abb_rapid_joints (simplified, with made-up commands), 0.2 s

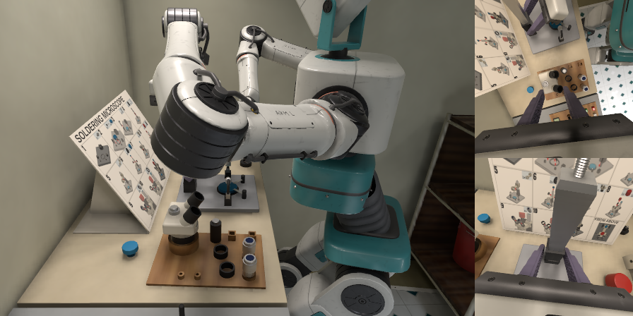R joints 107 7 -118 122 -134 68 112, 438 45 79, 62 22 -75, 34 -94 1, 49. L joints 117 64 -88 124 -65 104 -16, 331 260 238, 0 0 -100, -98 -18 0, 50. Torso joints 280. Base. Camera 50 805 535, 27 -86 -43, -95 -32 3
T_ROB_R: MoveAbsJ [107.0,6.8,-118.2,122.2,-133.9,68.3,111.9], v10, fine, tool0;
T_ROB_R: g_MoveTo 48.7;
T_ROB_L: MoveAbsJ [116.7,64.1,-87.8,124.5,-65.0,104.4,-15.8], v10, fine, tool0;
T_ROB_L: g_MoveTo 49.8;
Set_torso [279.6];
Set_base [0.0,0.0,0.0];

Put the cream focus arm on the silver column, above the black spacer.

T_ROB_R: MoveAbsJ [110.8,8.4,-114.7,128.2,-130.0,71.6,113.1], v200, fine, tool0;
T_ROB_L: MoveAbsJ [116.7,64.1,-87.8,124.4,-64.9,104.4,-15.8], v10, fine, tool0;
